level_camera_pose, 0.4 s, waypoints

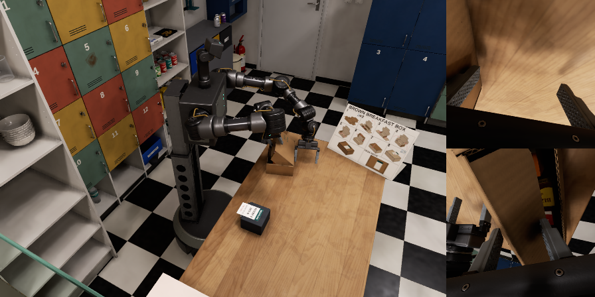R 271 1155 1420, 43 89 15, -89 38 26, 53. L 448 1265 1382, -10 87 -49, 98 0 -19, 110. Base. Camera 1305, -2 64 77, 100 3 0
R568789605543589515411538526053 L612816596490587451598500481110 B500500500

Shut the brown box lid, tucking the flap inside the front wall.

R567796605546588514413541527049
